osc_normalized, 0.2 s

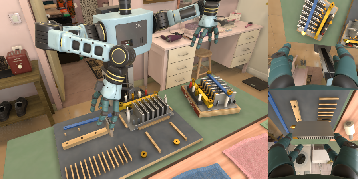R 501 -369 191, -3 -44 -90, 100 -10 1, 102, tips 18 -58 131, 19 60 131, -19 39 133, -19 -39 133. L 407 246 292, 0 0 -100, 0 -100 0, 112, tips 19 66 131, 19 -66 131, -19 -66 131, -19 66 131. Base. Camera 964 -510 607, -71 43 -56, 53 85 -3

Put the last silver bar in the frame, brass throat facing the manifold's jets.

[-0.141, 0.305, 0.094, 0.000, 0.000, 0.000, -0.54, 0.000, -0.034, 0.000, 0.000, 0.061, 0.007, 0.000, 0.053, 0.002, 0.000, -0.054, 0.001, 0.000, 0.000, 0.000, 0.000, 0.000, 0.000, -1.00, 0.000, 0.000, 0.000, 0.000, 0.000, 0.000, 0.000, 0.000, 0.000, 0.000, 0.000, 0.000, 0.000, 0.000, 0.000]
